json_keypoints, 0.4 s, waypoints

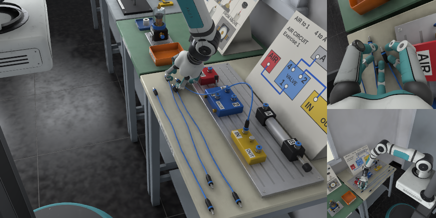R 574 253 27, -18 51 -84, 27 -79 -54, 38, tips 0 -28 147, 26 -9 146, 14 20 146, -17 22 147, -27 -9 146. Base. Camera 206 -770 771, 22 74 -64, 96 -29 0
{"arm": {"points": [595.5, 190.8, 127.2, 566.5, 275.4, 42.2, 582.0, 229.7, 10.9], "thumb": [0.0, -27.6, 146.5], "index": [26.3, -8.8, 146.4], "middle": [14.3, 20.3, 145.5], "ring": [-16.5, 22.4, 146.6], "little": [-27.0, -8.6, 146.2]}, "base": [0.0, 0.0, 0.000]}

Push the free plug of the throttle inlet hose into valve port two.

{"arm": {"points": [597.9, 188.7, 122.0, 570.3, 269.0, 34.1, 582.8, 232.3, 8.8], "thumb": [0.0, -20.5, 146.6], "index": [21.3, -7.1, 146.4], "middle": [11.7, 16.4, 146.3], "ring": [-12.5, 17.0, 146.6], "little": [-22.0, -7.4, 146.3]}, "base": [0.1, -0.1, 0.000]}
